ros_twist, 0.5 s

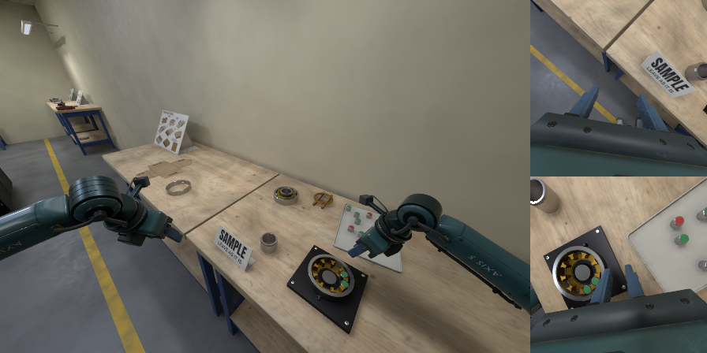R 451 -268 83, 30 24 -93, 59 -81 -1, 24. L 454 257 149, 43 -9 -90, -18 -98 1, 68. Base. Head -1 29. Camera 120 -2 514, 87 -2 -49, -2 -100 0

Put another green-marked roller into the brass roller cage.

right_twist: {linear: {x: 0.177, y: -0.136, z: -0.017}, angular: {x: -0.05, y: 0.07, z: -0.68}}
right_gripper: {position: 0.024}
left_twist: {linear: {x: 0.000, y: 0.000, z: 0.000}, angular: {x: 0.00, y: 0.00, z: 0.00}}
left_gripper: {position: 0.068}
cmd_vel: {linear: {x: 0.000, y: 0.000}, angular: {z: 0.000}}
head: {pan: 0.00, tilt: 0.00}
